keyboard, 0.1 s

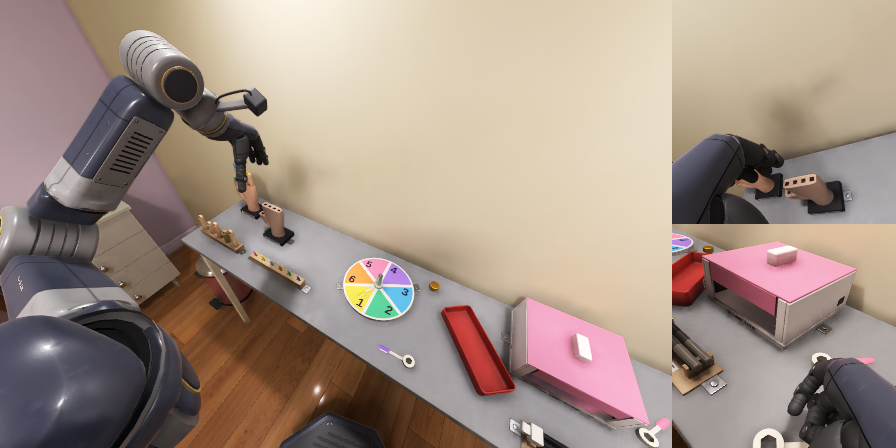R 616 625 -90, -50 87 7, 13 -1 99, 24, tips 16 20 106, 17 74 107, 7 44 74, -10 40 66, -21 39 59. L -187 260 450, 0 100 0, -14 0 -99, 96, tips 15 12 123, 21 -106 124, 4 -106 125, -13 -107 122, -28 -104 102. Base. Camera 655, 0 68 73, 100 0 0

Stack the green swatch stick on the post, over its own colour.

R> x1
